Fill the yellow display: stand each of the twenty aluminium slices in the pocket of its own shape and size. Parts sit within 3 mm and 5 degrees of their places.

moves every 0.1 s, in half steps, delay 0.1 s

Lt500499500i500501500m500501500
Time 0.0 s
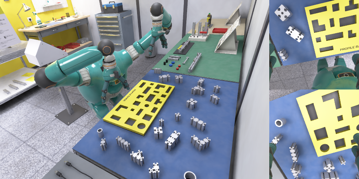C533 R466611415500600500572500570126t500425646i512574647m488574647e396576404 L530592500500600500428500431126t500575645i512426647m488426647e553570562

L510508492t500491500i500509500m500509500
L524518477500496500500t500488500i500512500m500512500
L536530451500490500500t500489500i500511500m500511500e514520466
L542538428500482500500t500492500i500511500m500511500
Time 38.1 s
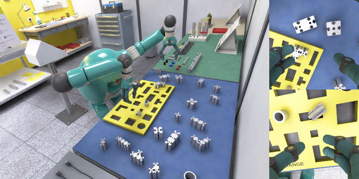C533 R483636434503600501436503423030t500476646i512523647m488522647e413583401 L550611509500600500597500477067t500543645i512459647m488459647e558583577

R515496473506558491500
R515498473506558491500
R514496475507558489500
R514500477506556491500
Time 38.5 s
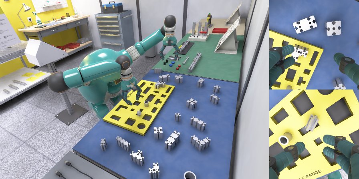C533 R487634427512599503408512463030t500476646i512523647m488523647e408582401 L551611508500600500597500477067t500543645i512459647m488459647e558583577

R513512480504548493500
R512526484503536495500
R508542492501518496500e499510496
R505550497e501508496
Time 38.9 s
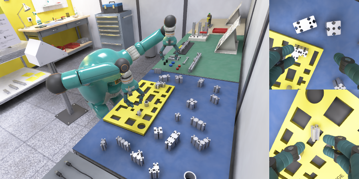C533 R489637424517598502402517493030t500476646i512523647m488523647e408583401 L550611509500600500597500477067t500543645i512459647m488459647e558583577

R502542500500500500500
R500528502
R500514500
R500504500
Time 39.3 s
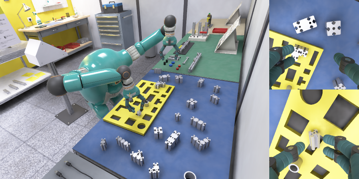C533 R490646423518598501402518495030t500476646i512523647m488523647e408585400 L550611508500600500597500477067t500543645i512459647m488459647e558583577

hold
hold
R502510500501502502500
R506520501503502505500
R506526499
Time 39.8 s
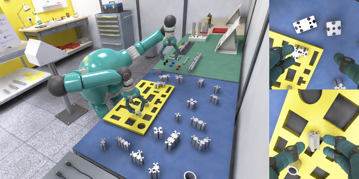C533 R490648423516599502401516496030t500476646i512523647m488523647e410586400 L550611509500600500597500477067t500543645i512459647m488459647e558583577

R504528499502500500500
R502524500
R502518500
R502510500
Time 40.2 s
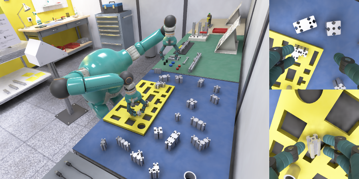C533 R491653423516599503401516496030t500476646i512522647m488523647e411588399 L550611508500600500597500477067t500543645i512459647m488459647e558583577

hold
Ri500501500
hold
Rt500505500i500496500m500496500
Rt500509500i500493500m500492500
Rt500504499i500498500m500497500
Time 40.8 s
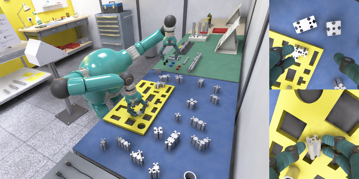C533 R491653423516599503401516496025t500478646i512520646m488521647e411588399 L550611509500600500597500477067t500543645i512459647m488459647e558583577

Rt500507498i500495499m500494499
Rt500510496i500493498m500493497
Rt500509497
Ri500493498m500493498
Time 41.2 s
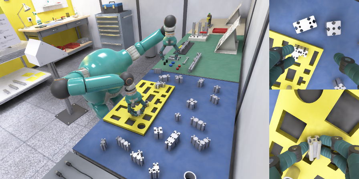C533 R491654423516599503401516496017t500483645i512516646m488517646e411589399 L550611509500600500597500477067t500543645i512459647m488459647e558583577

hold
hold
R500488500t500509497
R500476500
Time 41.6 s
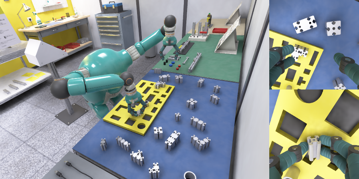C533 R491654423516599503401516496016t500483645i512516646m488516646e411589399 L550611508500600500597500477067t500543645i512459647m488459647e558583577

R502460500
R506452501496500499500
R532462505480496499500
R557480509459492499500e574462528
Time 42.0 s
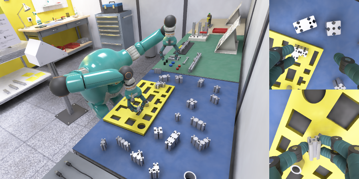C533 R494644424517599497402517494016t500483645i512516646m488516646e414585401 L550611508500600500597500477067t500543645i512459647m488459647e558583577

R573494513449490498500e596462539
R577500514446490495500e602470547
R581506515442488495500e606476556
R583508513442488495500e610482567
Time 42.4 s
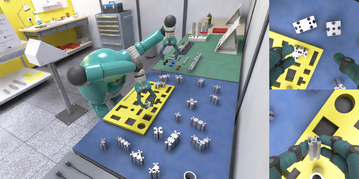C533 R508644425520591465403514482016t500483645i512516646m488516646e430579408 L551611508500600500597500477067t500543645i512459647m488459647e558583577

R583508513442488495500
R583508513440488494500
R579510512442488495500
R578510510444490495500
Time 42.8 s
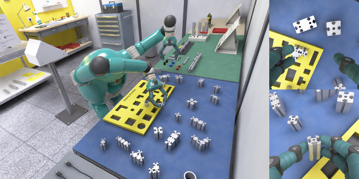C533 R527645427528567431405507469016t500483645i512516646m488516646e453577423 L550611508500600500597500477067t500543645i512459647m488459647e558583577

R576512510444490495500
R574518509446488495500
R550532506464492498500
R522542503484496498500
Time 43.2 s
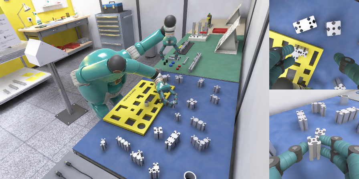C533 R543646429536534413408496461016t500483645i512516646m488516646e470584441 L551611509500600500597500477067t500543645i512459647m488459647e558583577

R504540499
R500532498
R500518500
hold
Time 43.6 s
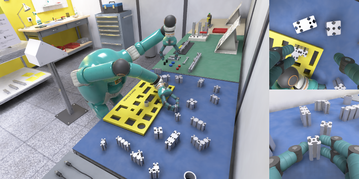C533 R544654429537531412408495460016t500483645i512516646m488516646e475592444 L550611508500600500597500477067t500543645i512459647m488459647e558583577

hold
hold
R499504498502500499500
R499508498505500497500
R498512500
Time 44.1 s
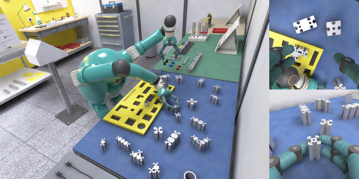C533 R544655429537532413408497460016t500483645i512516646m488516646e475592444 L550611509500600500597500477067t500543645i512459647m488459647e558583577

R500512500
R500500500
hold
hold
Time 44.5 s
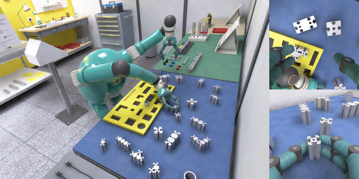C533 R544655429537532413408498460016t500483645i512516646m488516646e475593443 L550611509500600500597500477067t500543645i512459647m488459647e558583577

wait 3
Rt500506498i500495499m500495499
R500498500t500502499i500498499m500498499
Rt500499500i500501500m500501500
R500498498502500500500t500498500i500502500m500502500
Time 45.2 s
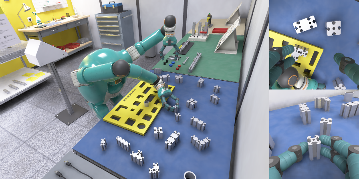C533 R544655429537533413408497460018t500482645i512516646m488517646e474592443 L550611508500600500597500477067t500543645i512459647m488459647e558583577

R500496498511496505500t500497500i500503500m500503500
R499494498521494509500t500497500i500504500m500504500
R499494498526492510500t500497500
R501494496526490510500i500503500
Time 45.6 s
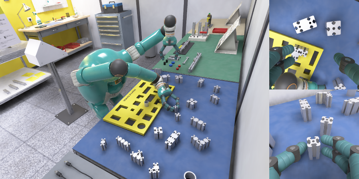C533 R544655429538546420410498456025t500478645i512520646m488521646e471589438 L550611508500600500597500477067t500543645i512459647m488459647e558583577

R501494496526490512500t500498500
R501496496528490513500m500501500
R501496496528492513500
R499496496524492512500
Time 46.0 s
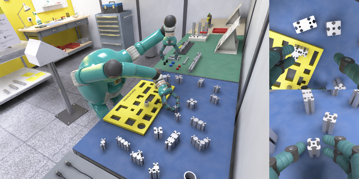C533 R544654428538564433413499450028t500477645i512522646m488522647e465586430 L550611508500600500597500477067t500543645i512459647m488459647e558583577

R500496498515494506500
R500498498506498501500
hold
hold
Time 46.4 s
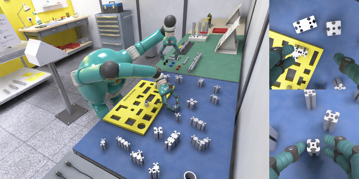C533 R544654428538570439415500448028t500477645i512522646m488522647e462586428 L550611509500600500597500477067t500543645i512459647m488459647e558583577

R500504502497500497500
R500506502493500496500
R501504502
hold
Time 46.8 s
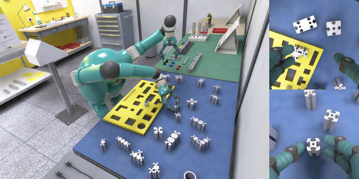C533 R544654428539567437415500448028t500477645i512522646m488522647e463586428 L550611509500600500597500477067t500543645i512459647m488459647e558583577

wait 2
Rt500508500i500493500m500492500
Rt500501500i500500501m500499500
Rt500505499i500497500m500496499
Rt500505500i500496500m500495500
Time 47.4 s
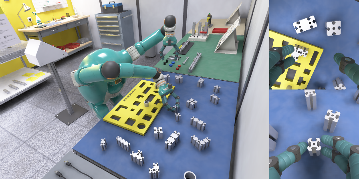C533 R544654428539567437415500448021t500481645i512519646m488518647e463586429 L550611508500600500597500477067t500543645i512459647m488459647e558583577

Rt500504500m500496500
Rt500499500i500495500m500501500
Rt500503499i500498499m500498499
Rt500508497i500496498m500495498
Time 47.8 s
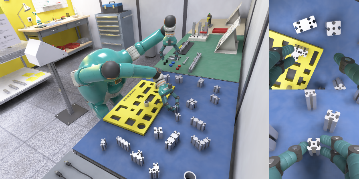C533 R544654428539567437415500448018t500482646i512517647m488517647e463586429 L550611509500600500597500477067t500543645i512459647m488459647e558583577

Rt500512495i500494497m500492497
Rt500510496
R498494500i500492498m500492498
R498484500
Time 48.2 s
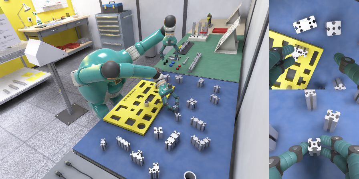C533 R544654428539567437415500448016t500484645i512517646m488517646e463586429 L550611508500600500597500477067t500543645i512459647m488459647e558583577

R494474501500504500500
R485468503500510500500
R462472505500520500500
R432482511500534500500e495474513
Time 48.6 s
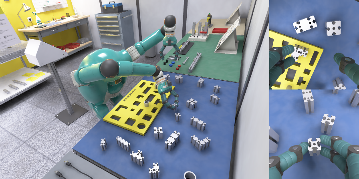C533 R542650429537567435413500450015t500484645i512516647m488516647e462584429 L550611508500600500597500477067t500543645i512459647m488459647e558583577

R415490513500546500500
R410492516500550500500
R406492515500550502500
R405492512500550502500
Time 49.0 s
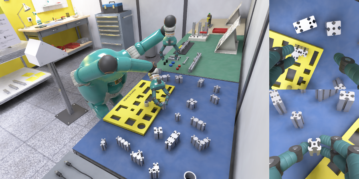C533 R525647431517567428402501478015t500484645i512516647m488516647e461579431 L550611509500600500597500477067t500543645i512459647m488459647e558583577

R405492512500552502500
R405494512501552502500e490488498
R407494513501550502500e487486495
R407492513500550502500
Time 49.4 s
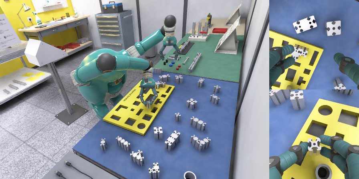C533 R504645434489567427401500515015t500484645i512516647m488516647e459576431 L550611508500600500597500477067t500543645i512459647m488459647e558583577

R415494511500548502500
R430498508500540500500
R454506506500528500500
R477516503
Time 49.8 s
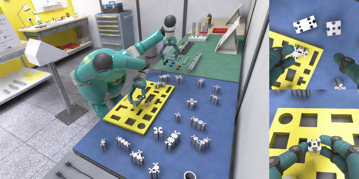C533 R485644436466567434411501546015t500484645i512516647m488516647e455575428 L550611508500600500597500477067t500543645i512459647m488459647e558583577

R492518500
hold
hold
hold
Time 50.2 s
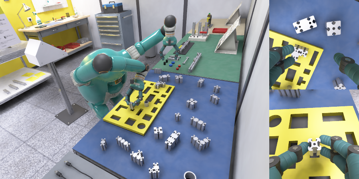C533 R482646436462567436414500551015t500484645i512516647m488516647e455576427 L551611508500600500597500477067t500543645i512459647m488459647e558583577

R502504500502502500500
R502508500502504500500
R502510499501506502500
R502510499501506502500
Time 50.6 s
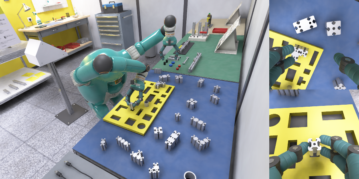C533 R482647436461567437415500553015t500484645i512516647m488516647e456577427 L550611508500600500597500477067t500543645i512459647m488459647e558583577

R502512500
R500512500
R500512500
R500512500
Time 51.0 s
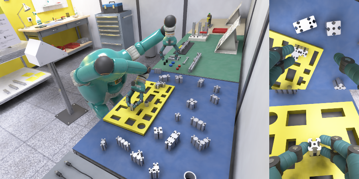C533 R483650436459567438416499555015t500484645i512516647m488516647e457579427 L550611508500600500597500477067t500543645i512459647m488459647e558583577

R500512500
R500510500
R500510500
R500510500
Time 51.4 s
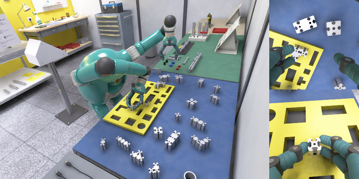C533 R483652436459567438416498554015t500484645i512516647m488516646e458580426 L550611508500600500597500477067t500543645i512459647m488459647e558583577

R500500500
hold
hold
hold
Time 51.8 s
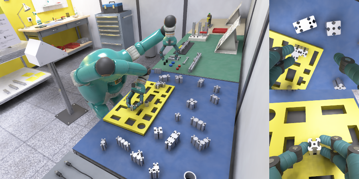C533 R483652436459567438416498554015t500484645i512516647m488516646e458580426 L550611509500600500597500477067t500543645i512459647m488459647e558583577

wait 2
R500498500t500505498i500495498m500495498
Rt500501500i500499500m500499500
R500496500t500499500i500501500m500501500
R500494500t500498500i500503500m500503500
R500486498502498499500t500497500i500504500m500504500
R499476498507496497500t500496500i500504500m500504500
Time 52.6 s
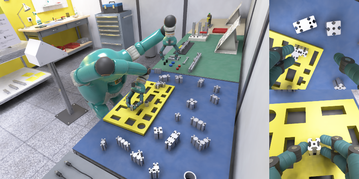C533 R483651436459567438416498554020t500481645i512518647m488518647e457579426 L551611509500600500597500477067t500543645i512459647m488459647e558583577

R495460495511494496500i500504500
R491450488514490495500i500502500m500502500
R476460462520486492500t500498500
R460476433527484492500
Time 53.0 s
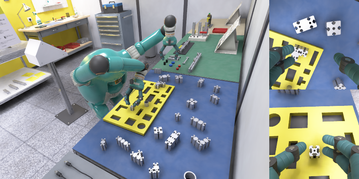C533 R481643434465574442413497548027t500478645i512522647m488522647e445574419 L551611509500600500597500477067t500543645i512459647m488459647e558583577

R450488416529482492500
R447494411529480490500e363514437
R449494412527480490500
R448494414527480490500
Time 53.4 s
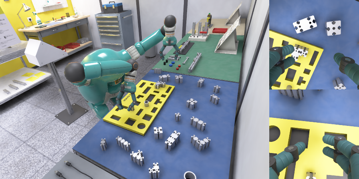C533 R472641419476586455407493537029t500477645i512522647m488522647e424576407 L550611508500600500597500477067t500543645i512459647m488459647e558583577

R450494414527482492500
R448494414527482492500
R449494412529480490500
R447496410529480490500
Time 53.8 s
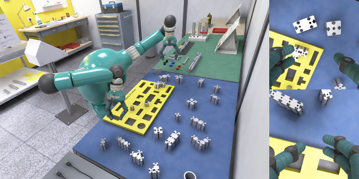C533 R462640400488595472403494522029t500477645i512522647m488522647e396583401 L550611508500600500597500477067t500543645i512459647m488459647e558583577

R447496411527480492500
R450496416527480492500e449518508
R459502431522484493500e468510507
R469508448516488493500
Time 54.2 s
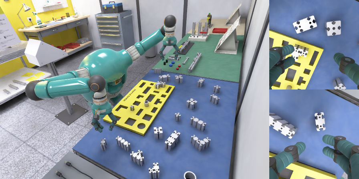C533 R451639382497600492400497506029t500477645i512522647m488522647e380590402 L550611508500600500597500477067t500543645i512459647m488459647e558583577

R482516471
R494518490502498500500
R500512500
hold
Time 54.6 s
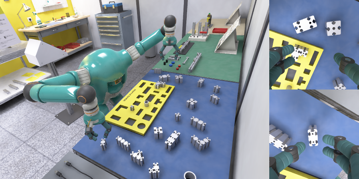C533 R447642375500600500400500501029t500477645i512522647m488522647e378591402 L550611508500600500597500477067t500543645i512459647m488459647e558583577

hold
hold
R502522500500498500500
R501542502500496500500
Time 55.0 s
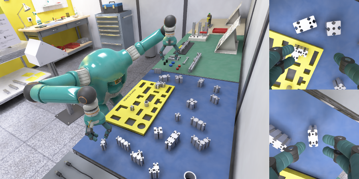C533 R447644375500600500400500500029t500477645i512522647m488522647e378592402 L550611509500600500597500477067t500543645i512459647m488459647e558583577

R501550502500496500500
R500546500
R500528500
R500510500
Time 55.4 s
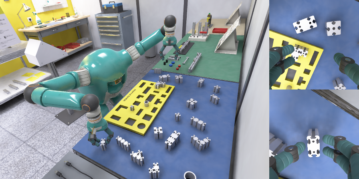C533 R447653375500600500400500498029t500477645i512522647m488522647e377594401 L550611508500600500597500477067t500543645i512459647m488459647e558583577

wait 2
Rt500508501i500494500m500495500
Rt500510501
Rt500505500i500494500m500495500
Rt500505500i500494500m500494500
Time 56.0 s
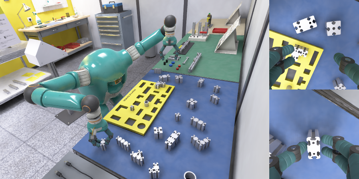C533 R447653375500600500400500498020t500482646i512519647m488519647e377594401 L550611508500600500597500477067t500543645i512459647m488459647e558583577

Rt500505498i500497499m500497499
Rt500511495i500494497m500494497
Rt500517493i500490496m500490496
Rt500517493i500488495m500488496
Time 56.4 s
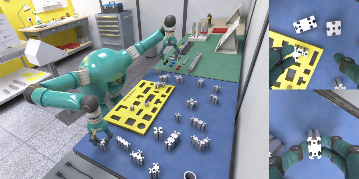C533 R447653375500600500400500498016t500485646i512517647m488517647e377594401 L550611508500600500597500477067t500543645i512459647m488459647e558583577

R500490500t500515493i500487495
R501476502
R514464518500494500500
R533460543500488500500
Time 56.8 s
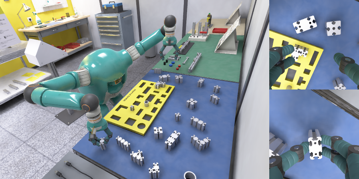C533 R447651375500600500400500498015t500486645i512517647m488517647e377594401 L550611508500600500597500477067t500543645i512459647m488459647e558583577

R552462568500480500500e531478497
R566468585500476500500e544474496
R574474597500472500500e557474495
R575480600502472500500e567474495
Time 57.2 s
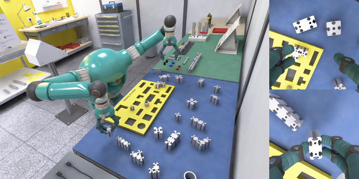C533 R457643389500600500401500485015t500485645i512517647m488517647e384589401 L550611508500600500597500477067t500543645i512459647m488459647e558583577

R577484600502472499500e575474497
R577486600502470499500e580476500
R575488600500470500500e587476506
R575492600500472500500e592478511
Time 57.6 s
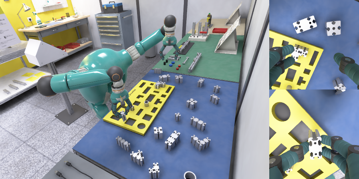C533 R474639411500600500407500464015t500485645i512517647m488517647e400584400 L550611508500600500597500477067t500543645i512459647m488459647e558583577

R577492600502472499500e594480518
R575494600502472499500e597482525
R575496600500472498500e599486532
R577498600500470498500e601488540
